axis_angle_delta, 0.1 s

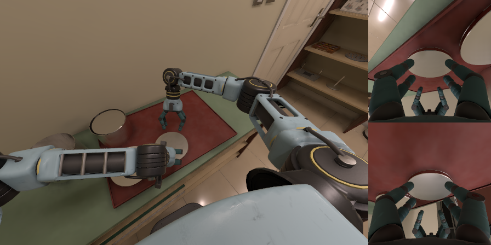R 473 -151 80, -38 24 -89, -54 -84 0, 58, tips 19 -37 131, 19 37 131, -19 37 131, -19 -37 131. L 346 -74 81, 39 -24 -89, 54 84 0, 57, tips 19 37 131, 19 -37 131, -19 -37 131, -19 37 131. Base. Camera 122 -35 564, 56 -28 -78, -45 -89 0

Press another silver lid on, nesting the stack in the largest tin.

right position: -0.1 0.0 -2.1; gripper: 5.8; thumb: 0.0 0.0 0.0; index: 0.0 0.0 0.0; middle: 0.0 0.0 0.0; ring: 0.0 0.0 0.0
left position: 0.3 0.1 -2.1; thumb: 0.0 0.0 0.0; index: 0.0 0.0 0.0; middle: 0.0 0.0 0.0; ring: 0.0 0.0 0.0
base: 0.0 0.0 0.0
